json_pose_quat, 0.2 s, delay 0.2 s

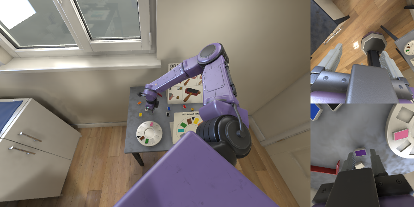R 447 -324 42, 0 0 -100, -48 88 0, 39. L 468 310 437, 0 0 -100, 0 -100 0, 94. Base. Head -42 54. Camera 105 -49 735, 44 -39 -81, -67 -74 0
{"right": {"position": [0.447, -0.324, 0.042], "rotation": [0.000, -0.246, 0.969, 0.002], "gripper": 0.039}, "left": {"position": [0.468, 0.310, 0.437], "rotation": [0.000, -1.000, 0.000, 0.000], "gripper": 0.094}, "base": [0.000, 0.000, 0.000], "head": [-0.731, 0.942]}

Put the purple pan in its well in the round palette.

{"right": {"position": [0.451, -0.326, 0.030], "rotation": [0.001, -0.255, 0.967, 0.001]}, "head": [-0.730, 0.942]}
